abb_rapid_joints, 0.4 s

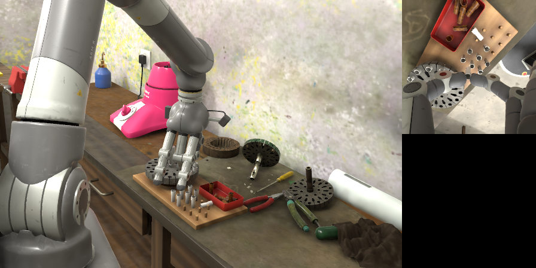R joints -59 23 -23 108 -5 60 151, 449 328 108, 0 1 -100, -72 -70 -1, 5, tips 0 -17 158, 30 114 166, 0 11 160, -30 114 166. Torso joints 630. Camera -4 -672 611, 41 84 -35, 91 -42 5
MoveAbsJ [-59.2,22.7,-23.0,107.6,-4.9,60.2,150.5], vmax, fine, tool0;
g_MoveTo 4.7;
Set_thumb [0.0,-16.5,158.2];
Set_index [30.3,114.2,165.9];
Set_middle [0.0,11.5,160.0];
Set_ring [-30.3,113.5,166.1];
Set_torso [630.1];

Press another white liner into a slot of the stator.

MoveAbsJ [-65.7,26.5,-23.7,104.2,-3.5,61.0,166.2], vmax, fine, tool0;
g_MoveTo 0.0;
Set_thumb [0.0,-11.6,155.5];
Set_index [30.3,108.8,169.6];
Set_middle [0.0,3.4,155.8];
Set_ring [-30.3,101.4,173.5];
